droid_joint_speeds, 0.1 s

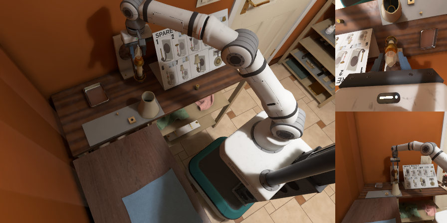R joints -28 44 50 0 87 42, 653 319 259, -2 -1 -100, 24 97 -1, 39. Torso joints 481. Base. Camera 111 641 962, 32 -33 -89, -60 -79 7

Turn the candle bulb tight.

[0.01, 0.00, 0.00, 0.00, 0.00, -0.01, 0.67, 0.000, 0.000, 0.000, 0.00]
